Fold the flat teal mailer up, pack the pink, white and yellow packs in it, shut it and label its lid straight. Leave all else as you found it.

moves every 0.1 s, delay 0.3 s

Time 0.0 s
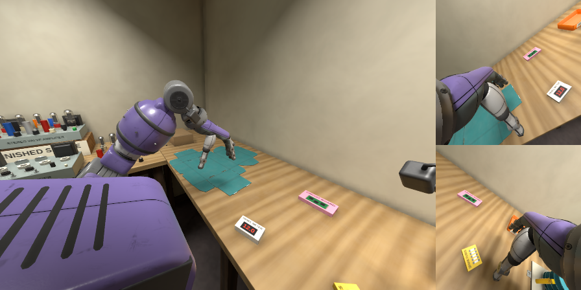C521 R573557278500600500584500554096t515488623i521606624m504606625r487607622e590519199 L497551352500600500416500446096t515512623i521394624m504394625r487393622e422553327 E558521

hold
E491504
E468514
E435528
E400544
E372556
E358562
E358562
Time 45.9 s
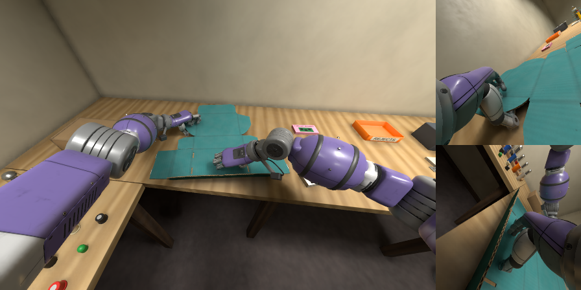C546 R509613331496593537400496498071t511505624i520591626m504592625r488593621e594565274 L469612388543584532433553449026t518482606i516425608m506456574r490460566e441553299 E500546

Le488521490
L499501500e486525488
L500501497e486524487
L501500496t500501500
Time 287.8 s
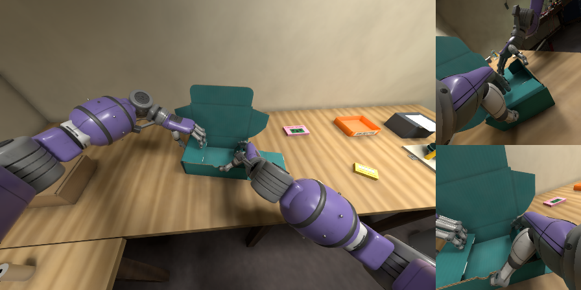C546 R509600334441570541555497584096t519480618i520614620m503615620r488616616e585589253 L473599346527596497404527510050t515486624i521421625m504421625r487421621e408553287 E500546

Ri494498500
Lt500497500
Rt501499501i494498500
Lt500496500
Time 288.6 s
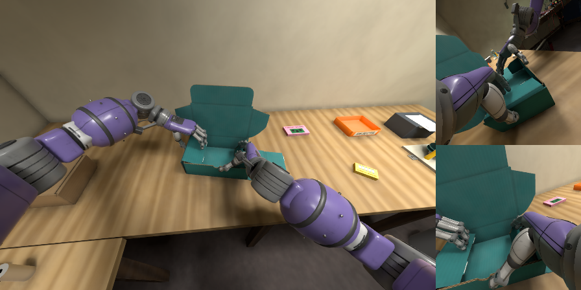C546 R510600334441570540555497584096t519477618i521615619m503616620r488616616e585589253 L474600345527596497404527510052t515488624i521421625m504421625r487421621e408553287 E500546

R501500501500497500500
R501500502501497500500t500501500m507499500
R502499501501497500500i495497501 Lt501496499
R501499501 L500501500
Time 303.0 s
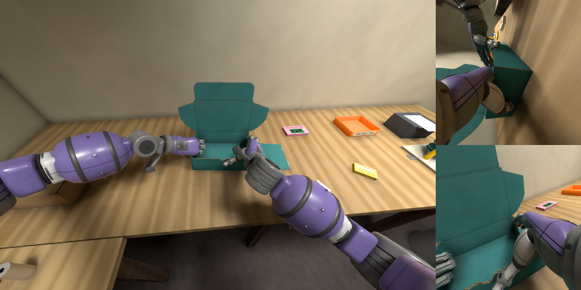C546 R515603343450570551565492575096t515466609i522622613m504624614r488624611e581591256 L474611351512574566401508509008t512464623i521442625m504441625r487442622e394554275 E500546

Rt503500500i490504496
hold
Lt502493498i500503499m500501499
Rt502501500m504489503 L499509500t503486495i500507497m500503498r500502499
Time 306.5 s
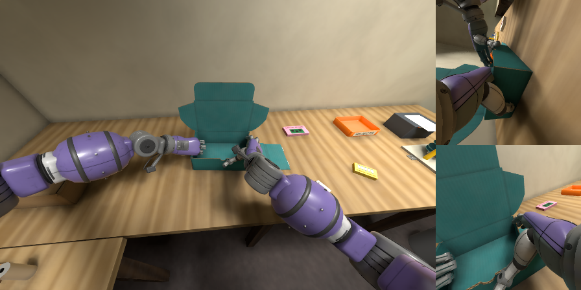C546 R515603343450570551566492575096t514464606i522622613m504624614r488624611e581591256 L474611351513575565401509510009t512467624i521444624m505443624r487443621e394555275 E500546

Ri486508493 Lt501499499
Rm507486505
hold
Ri486508492
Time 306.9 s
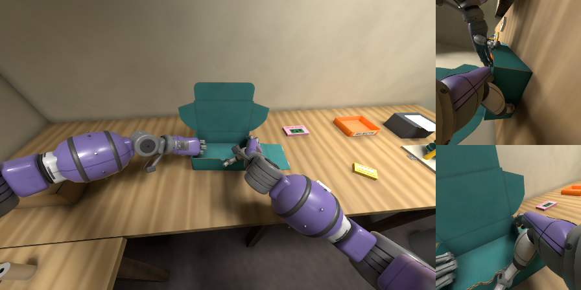C546 R515603343450570551566492575096t514464606i521622614m504624614r488624611e581591256 L475611351513575564401509510012t513468623i521442624m505441624r487441622e394555275 E500546

hold
Lt501498500
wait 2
Lt500498500
hold
Ri485509492
Rm508485504
hold
Rt501500500 Lt500500499i500497500m500497500r500497500
L498512501503500504500t501504500i500493501m500493501r500491500
L497512501503500506500t502506500i500493501
Rm508485505 L496512501503500507500m500496501
L496512501503500507500i500497500m500498500
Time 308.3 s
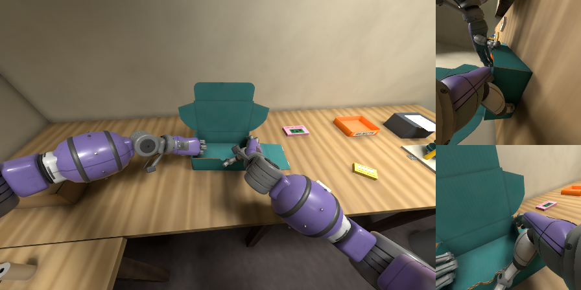C546 R515603343450570551566492575096t514464606i521622613m504624614r488624611e581591256 L475611351513575564401509510014t513468624i521440624m504439624r487439622e395555275 E500546

L496512501503500508500
L495512501503500508500t500500501
Ri484509491 L494511501503500507500
L494511501503500507500
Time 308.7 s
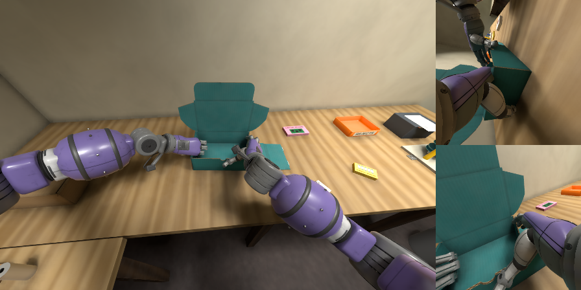C546 R515603343450570551566492575096t514464606i521622613m504624614r488624611e580591256 L474611351509576564401502510025t515474624i521434625m504434625r487432622e395554276 E500546

L494511502503500507500
Ri484510491m509484505 L494510502503500507500
L494510501503500505500
hold
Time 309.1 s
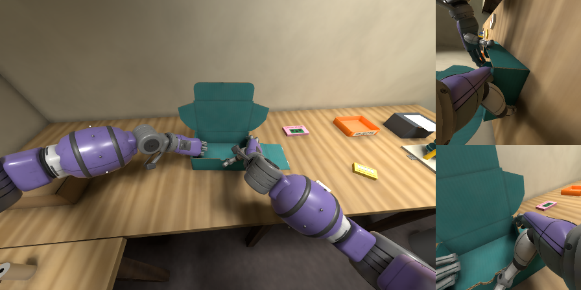C546 R515603343450570551566492575096t514464606i521622613m504624614r488624611e580591256 L473612351502577564401494510026t515474625i521433625m504433625r487432622e396553277 E500546

Rt501501500
hold
hold
R500503501 L497511501502501497500
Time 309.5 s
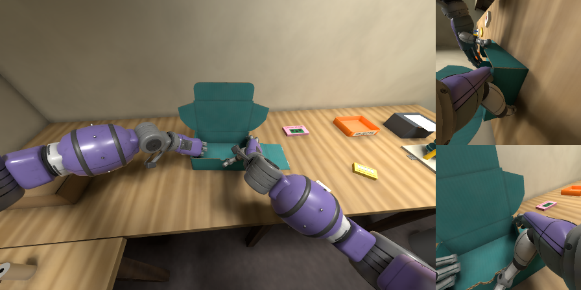C546 R514603343450570551566492575096t514464606i521622614m504624614r488624611e580591256 L472612351497576565401488510026t515474625i521433625m504433625r487432622e396552278 E500546

R500502501 L499512501502501493500
Ri483510490 L500512501503500491500
L500511501503500491500e496505494
L500511501503500491500
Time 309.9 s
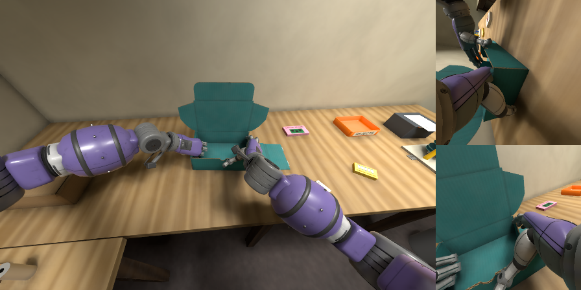C546 R514603343450570551566492575096t513463605i521622613m504624614r488624611e580591256 L473612351500577564401491510026t515474625i521433625m504433625r487432622e396553278 E500546

Rm509483505 L500512501503500491500
L501512500503501491500
Rt501500501 L501512501503501491500
L500512501503500494500
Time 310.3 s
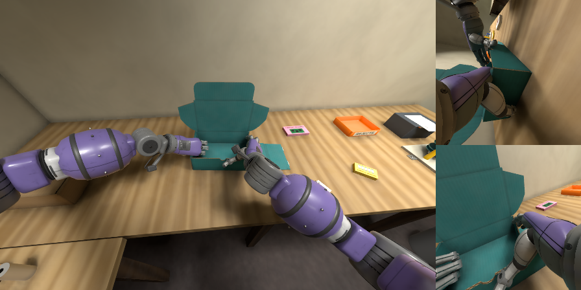C546 R514603343450570551566492575096t513464605i521623613m503624614r488624611e580591256 L475612351511576564401507509026t515474625i521433625m504433625r487432622e395554276 E500546

Rt502500500i483510489
Rm510482504
Lt500499499
Lt500498499
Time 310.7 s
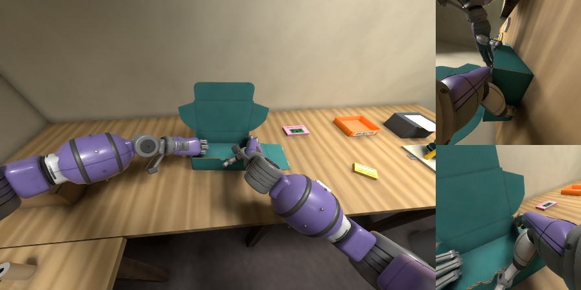C546 R514603343450570551566492575096t514464606i521622613m503624614r488624611e580591256 L476612351517575564402515509027t515475625i521433625m504433625r487432622e395556275 E500546

L499513500
Rt500501500 L499515500
Ri482511490m510482505 L499516500
L499517500
hold
Lt501498500
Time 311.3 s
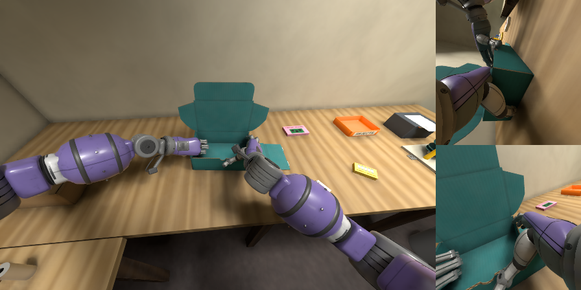C546 R514603343450570551566492575096t514463605i521622613m504624614r488624611e580591256 L476612351517575564402515508027t515475624i521433625m504433625r487432622e395556275 E500546

hold
Rm510481505 Lt501497500
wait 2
Rt500499500 Lt501499500i500504500m500504500r500505500
Rm510480505 L498517500
Lt501500500i500505500m500504500r500505500
Rt499500500 Li500505500m500504500r500505500
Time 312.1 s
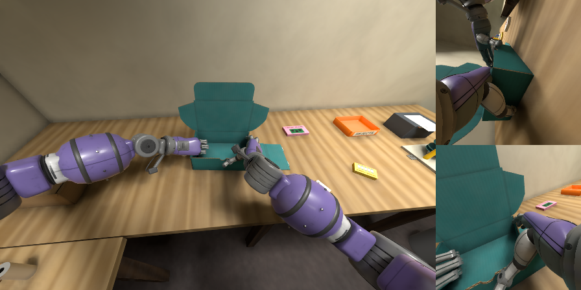C546 R514603343450570551566492575096t514464605i521623613m504624614r488624611e580591256 L476612351517575564401515508026t515474624i521433625m504433625r487432622e395556276 E500546

Rt498500500i482511489 Li500505500m500504500r500505500
Rm511480505 Lt500499500i500505500m500504500r500505500
Rt499500499 Li500505500m500504500r500505500
Rt501501501i481511488 Li500505500m500504500r500505500
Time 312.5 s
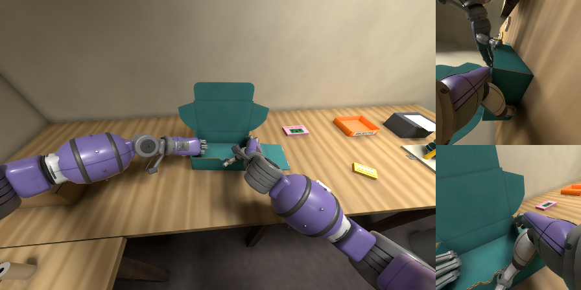C546 R514603343450570551566492575096t513463605i521622614m504624614r488624611e580591256 L476612352517575564401515508021t515474625i521439625m504438625r487438622e395556276 E500546

Rt503505506 Li500505500m500504500r500506500
Rt503506507 Li500505500m500504500
Rt503506505 Lm499504501
Ri481512488 Lt500495499i500502499m500499500r500503500
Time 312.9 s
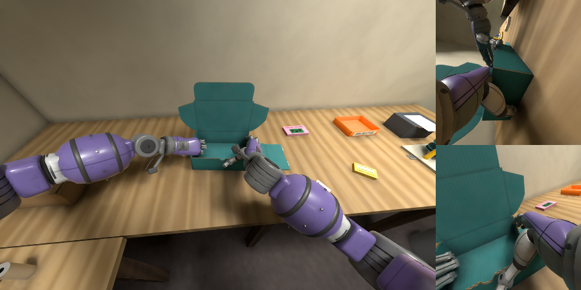C546 R514603343450570551566492575096t512463605i521622613m504624614r488624611e580591257 L476612352517575564401515508015t515474625i521445626m504443625r487445622e395556276 E500546

Lt501490498i500503498m500500499r500503500
Lt501485497i499505498m500501499r501503499
Rt502503502 Lt501484496i499505498m500502499r501504498
Rm511479505
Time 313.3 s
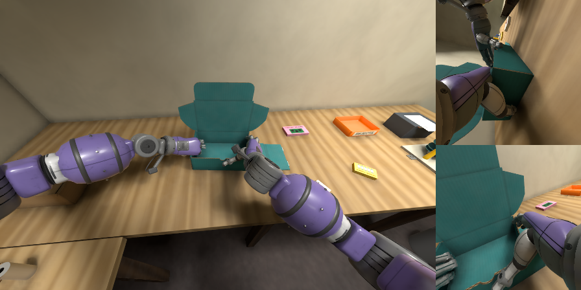C546 R514603343450570551566492575096t514469611i521622613m504624614r488624611e580591257 L476612352517575564401515508010t515473625i521450625m504447625r487449622e395555276 E500546

hold
L498517500
Rt501501501
Rt501501500i480512487
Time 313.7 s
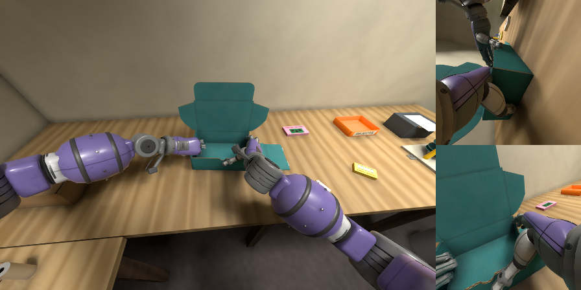C546 R514603343450570551565492575096t515469612i521622613m504624614r488624611e580591257 L475612352516575564401514508007t515471624i520451624m504448624r487450622e394555276 E500546

hold
Rt501500500
hold
Rt501501500
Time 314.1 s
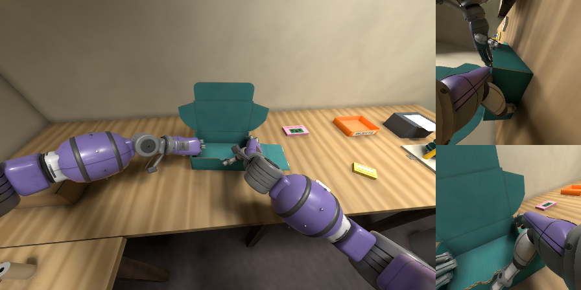C546 R514603343450570551566492575096t515470612i521622613m504624614r488624611e580591257 L475612352515575565401512509006t516471624i520451625m504448624r487450622e394555276 E500546

hold
Rt500500499i480513487
Rt500501501
Rt500501501m512479505
hold
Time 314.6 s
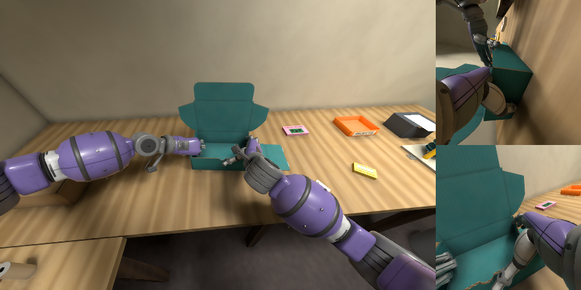C546 R514603343450570551566492575096t515467609i521622613m504624614r488624611e580591257 L475612352515574565401510510006t517470624i520450625m504448624r487450622e394554277 E500546

hold
Ri479513486
Rt500499500
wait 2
L498515499501499496500t500478492i500510495m500503498r501504498
Rt501502501 L496513499501499497500t502467486i499517492m500506497r501506497
Rt501503502i479514485 L497510499501499498500t502465484i498518490m500507496e498503496
R500503503 L497507498504501501500t504465484i497520490m501509496e498498498
L497505499504500503500t504464484e498497499
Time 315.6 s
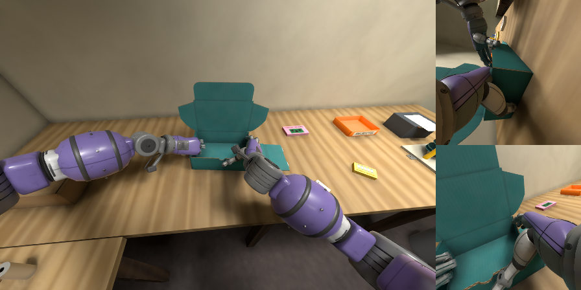C546 R514603343450570551566492575096t515467610i521622614m504623614r488624611e580591256 L474612352514576564401511508004t516469624i521450625m504448624r487448623e395554276 E500546

Rt500501501 L496503499503500502500
Rt500502501 Li497521490
Ri478515484 L497503500
Rt500502501
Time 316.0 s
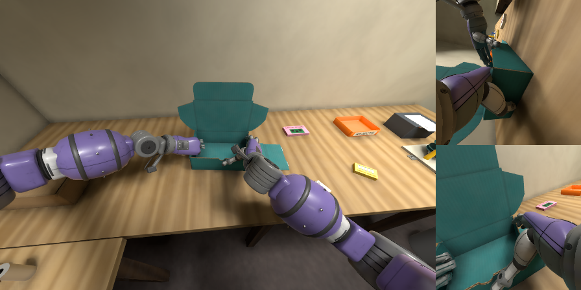C546 R514603343450570551566492575096t515469612i522622614m504623614r488624611e580591256 L474612352511575565401508508003t517468624i522450625m504449624r486448623e394552276 E500546

hold
hold
R501500500t501498498i478519479m513484502r500504496
R501495499t500499499i489508494m507487505r500496502e502497504
R500482498499500501500i497495505m502488508r500490507
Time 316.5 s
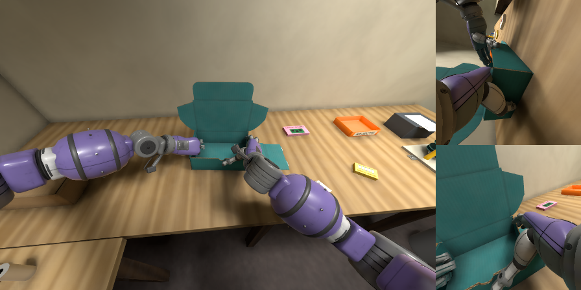C546 R514603343450570551566492575096t515470612i522622614m504623614r488624611e580591256 L474611351511575565401508508003t517468624i521450625m505449624r487449623e394552276 E500546

R499470498500498499500t501500500i499490508m501499501r500489508
R495473499502489495500i500487508m501502497r500489507
R491483501504480490500t500499500i502484508m499507495r500489506
R490490502504475488500i501484505r500489504e523477511
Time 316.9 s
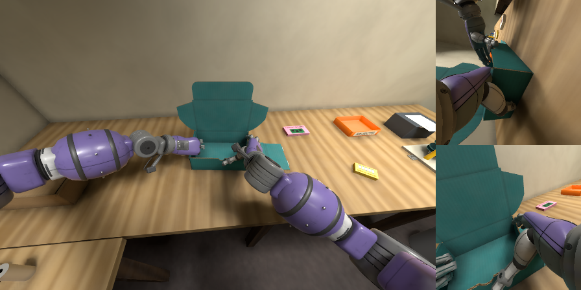C546 R514598342450571550565493576096t515469611i519621616m505617619r488618615e581589258 L474611351512575565401508508003t517468624i521450625m505449624r487449622e394551276 E500546

R490492502504473488500i500488503r500489502e523474511
R490493503504473488500r500489500e520474511
R489494503505473487500i500497500r500495500e517474512 Lt502464483i498521489
R489494503505473487500i500497500r500495500
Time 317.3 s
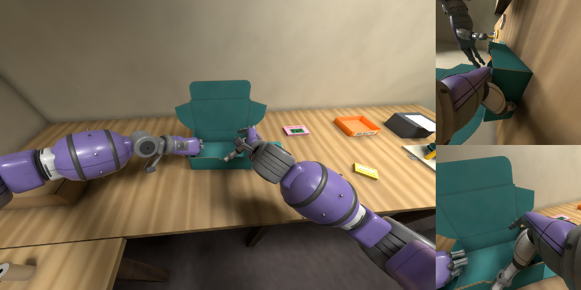C546 R511592342448575541545483588096t515468611i521603625m504624614r488606621e586584262 L474611351511575565401508508003t517468624i521450625m505450624r487450622e394552276 E500546

R489493503504473488500r500496500
R489493503504473488500i500497500
R489493503504473488500t500507504m500498501r500511500
R489493503505473487500t501521511i500488501m500493503
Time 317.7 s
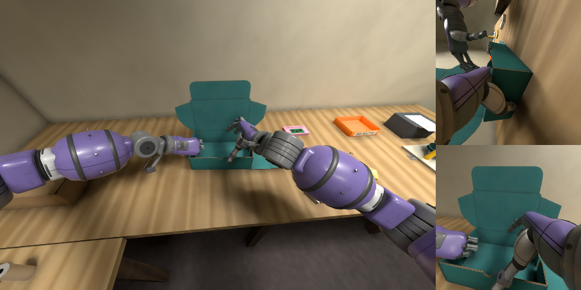C546 R507589342450582526506473596096t515468611i521595626m504624614r488596622e593573267 L474612351511575565401508508003t517468624i521450625m505450624r487450622e394552276 E500546

R489493503505473487500t500505503i500500499m500495504r500496500
R487494503504473487500t500502501m500492506r500493500 Lt501464483r501505498
R486496505504474488500t500504502m500490507r500496500
R484498508504473488500t500508505i500502500m500488507r500497500
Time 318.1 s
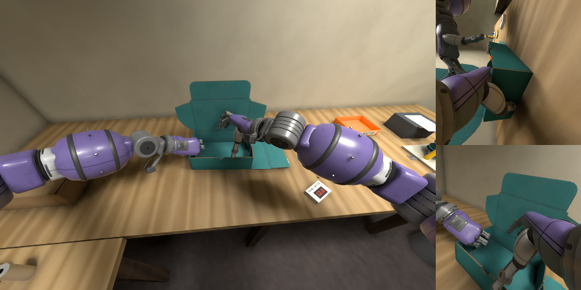C546 R503587343457589514465470589096t515476616i521589626m504621615r488603622e595562274 L474612351511575565401508508003t517468624i521450625m505450624r487450622e394552276 E500546

R483500510505473487500m500489504
R482501511505473487500t500501500m500489502
R481502512505473487500t500503502m500489501
R481502512504473487500t500508502m500494500
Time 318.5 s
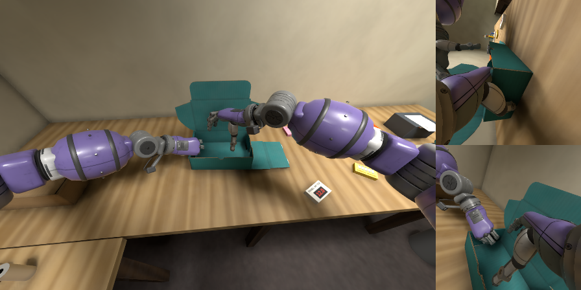C546 R497585345470595506430474566096t515483620i521592625m504610623r488595622e590552284 L474612351511575565401508508003t517468624i521450625m505450624r487450622e394552276 E500546

R481502512504473487500t500513503m500495500
R482505511505475488500m500495500
R483509509505477489500t500507501
R489518505503485493500t500505500
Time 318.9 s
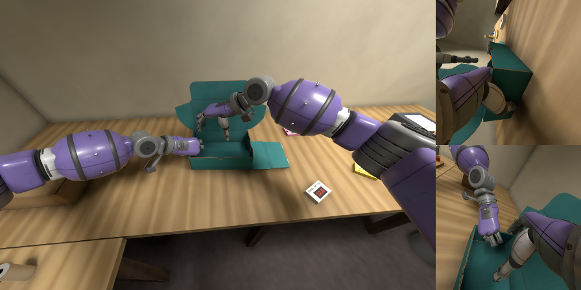C546 R491586349487599503407487533091t515489623i521592625m504597625r488593622e576548294 L474612351511575565401508508003t517468624i521450625m505450624r487450622e394552276 E500546

R494522502t500510501i500494500m500497500
R499519501500499499500t501525500i500485500m500492500
Rt500502500i500499500m500499500
Rt500492499i500507500m500503500
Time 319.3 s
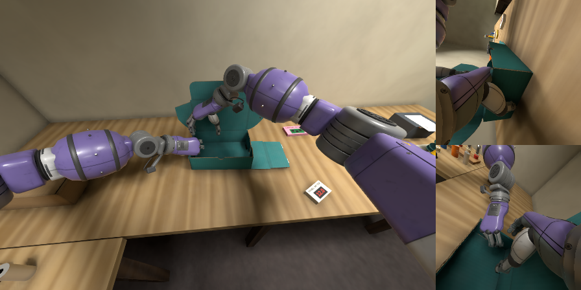C546 R485589353500600507400499503077t515500625i521592625m504592625r488593622e560546299 L474612351511575565401508508003t517468624i521450625m505450624r487450622e394552276 E500546

hold
hold
R498500499499505500500e504497500
R496500497497510501500
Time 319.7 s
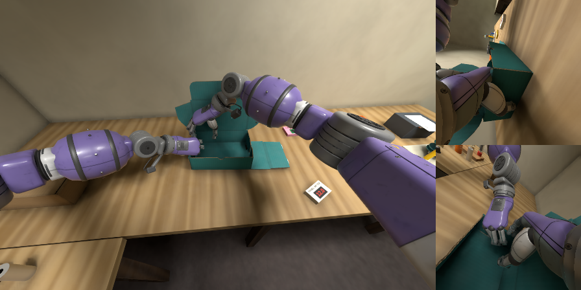C546 R484594353500600506400500502065t515508625i521588626m504589625r488593622e558548299 L474612351511575565401508508003t517468624i521450625m505450624r487450622e394552276 E500546

R495500496496512501500
R495501497497511501500
R497503498498507500500
R499505499
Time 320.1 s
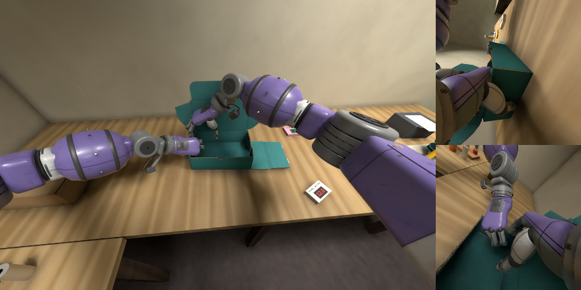C546 R484593352500600505400500509074t515502625i521592626m504591625r488593622e560547299 L474611351511575565401508508003t517468624i521450625m505450624r487450622e394552276 E500546

R500505500
R500506501
R500507501
R500509500
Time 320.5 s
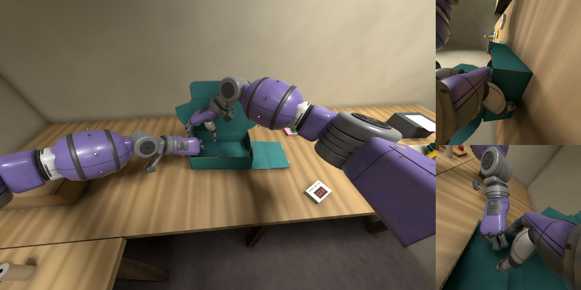C546 R482594351500600501402500519074t515502625i521592626m504591625r488593622e561548299 L474611351511575565401508508003t517468624i521450625m505450624r487450622e394552276 E500546

R501511500m499501501
R502512500
R502513500m499502502
R502514500 Lt500464483
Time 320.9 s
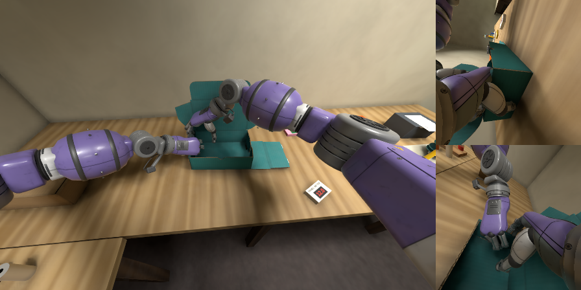C546 R482595352499600502402499519074t515502625i521592626m505591624r488593622e560549299 L474612351511575565401508508003t517468624i521450625m505450624r487450622e394552276 E500546

R502513500
hold
Rm499500503
hold
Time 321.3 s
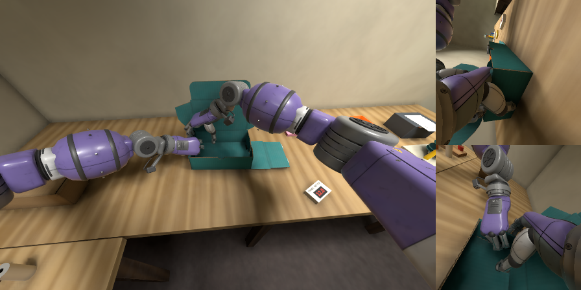C546 R481596352497600503402497519075t515502625i521592625m504593624r488593622e561550298 L474612351511575565401508508003t517468624i521450625m505450624r487450622e394552276 E500546

Ri500499500
R503512500498501496500
Rm499500503
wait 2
R503508501
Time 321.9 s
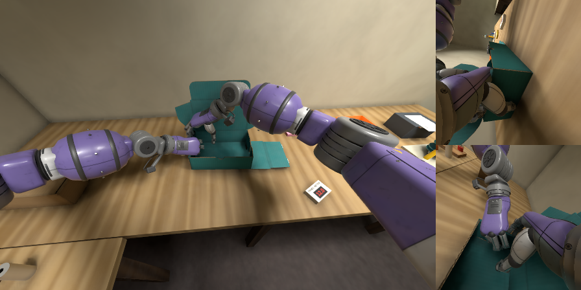C546 R481596352496600503402496519075t515502625i521592625m504592625r488593622e561550298 L474612352511575565401508508003t516468624i521450625m505450624r487450622e394552276 E500546

R503503501
R503499501
R503495501
R503494501
R503495501
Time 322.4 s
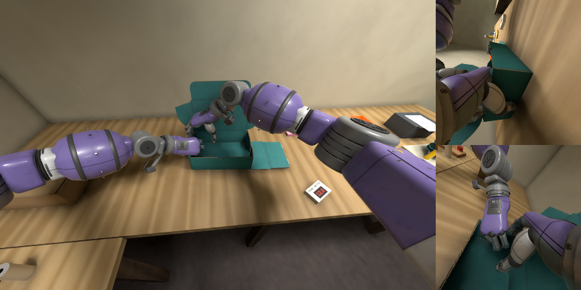C546 R482596351497600503402497519075t515502625i521592625m504593626r488593622e561549298 L474611351511575565401508508003t516468624i521450625m505450624r487450622e394552276 E500546

R503498500m501499499
Rm501499498
hold
hold
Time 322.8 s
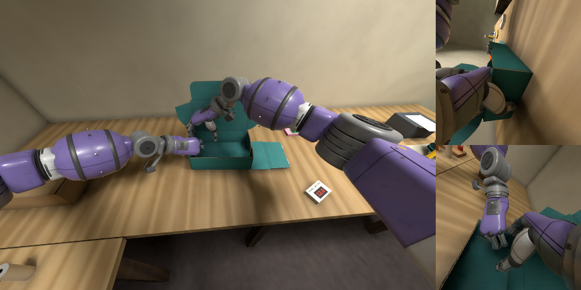C546 R483594351500600502402499520075t515502625i521591625m503592627r488593622e561548299 L474611351511575565401508508003t516468624i521450625m505450624r487450622e394552276 E500546

R500500502500495500500
R500500504500490500500
R500501505500488500500
R500502505500489500500 Lr501504499
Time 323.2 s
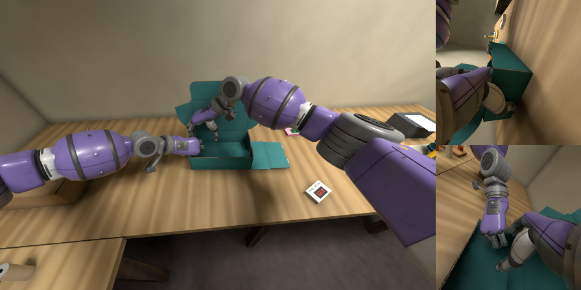C546 R484593351500600502402500519074t515502625i521591625m504591625r488593622e562548299 L474611351511575565401508508003t516468624i521450625m505450624r487450622e394552276 E500546

R500504504500493500500
R499504502
R500505501 Lr502505498
R500505500
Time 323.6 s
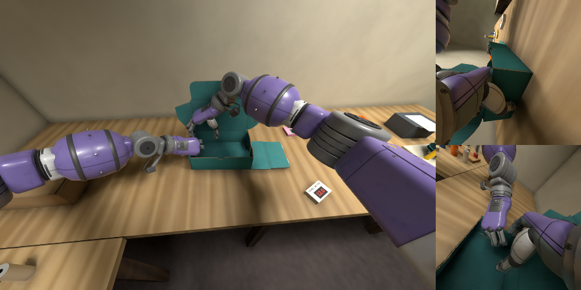C546 R484594353500600502400500504074t515502625i521591625m504591625r488593622e557548299 L474611351511575565401508508003t516468624i521450625m505450624r487450623e394552276 E500546

R500506500m500501500
R501508500
R501510500
R501512500
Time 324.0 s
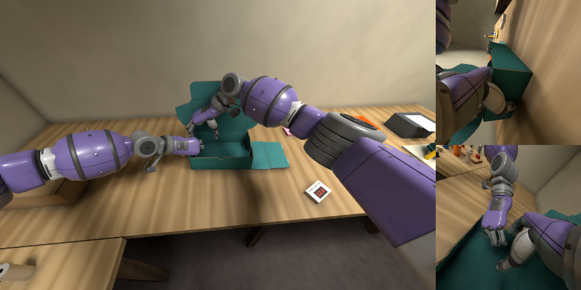C546 R483595354499600502400499503074t515502625i521591625m504591625r488593622e555548300 L474611351511575565401508508003t516468624i521450625m505450624r488450623e394552276 E500546

R501513500i500501500e498500500
R502514500499500497500m500500502
R502514500
Lt500464482i498521489r500504498
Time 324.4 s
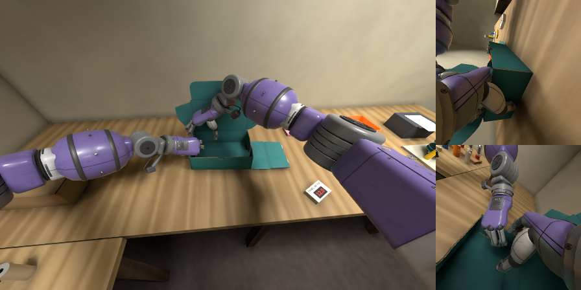C546 R483596354497600503400497503075t515502625i521591625m504592624r488593622e556549300 L474612352511575565401508508003t516468624i521450625m505450624r488450623e394552276 E500546

Rm499499503
hold
hold
Lt498469487i498517492m500506497
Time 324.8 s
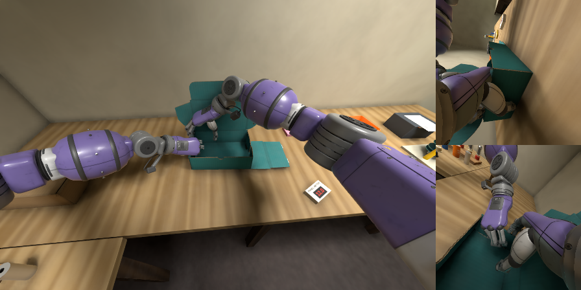C546 R483596354496600503400496502075t515502625i521591625m504593624r488593622e556549300 L474612352511575565401508508003t516468624i521450625m505450624r487450623e394552276 E500546

Ri501500500m500498502 Lt497473489i498515493m500504498r501503499
Rm500497502 Lt497476491i498513494m500503498r501502499
Lt496478492i498511495
Lt496480493m500502499
Rm499496502 Lt497481493i501512495r500501499
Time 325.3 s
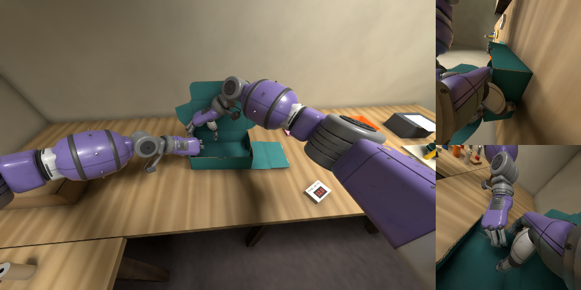C546 R483596354496600503400496502076t515502625i521592625m504594625r488593622e556549300 L474612352511575565401508508004t516469624i522450625m504449624r487450623e394552276 E500546

Lt497482494i498509496
R503514500 Lt496483494i497508497m500502499
R504516500
R505517500m499496502 Li499510496
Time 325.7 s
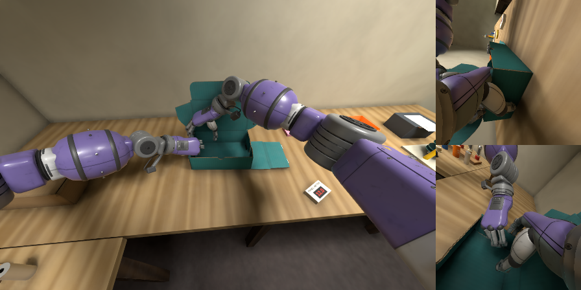C546 R483596354496600503400496502075t515502624i521592625m504593625r488593622e556549300 L474612352511575565401508508004t516469624i523450625m504449624r487449623e394552276 E500546

R505519500
R505520500i500500501m499495502
R505521500 Lt497484495i499509496
hold
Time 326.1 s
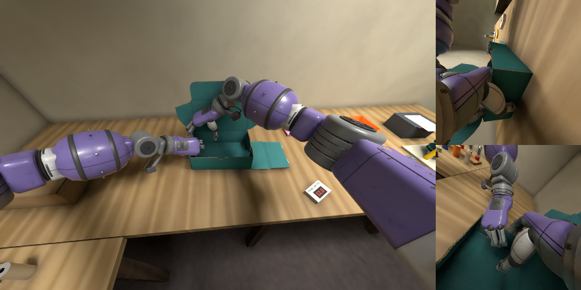C546 R483596354495600503400495502076t515502624i521592625m504593625r488593622e556549300 L474612352511575565401508508005t515469624i521450626m504449624r487449623e394552276 E500546

Rm499494502
hold
Ri500499500
Rm499493502
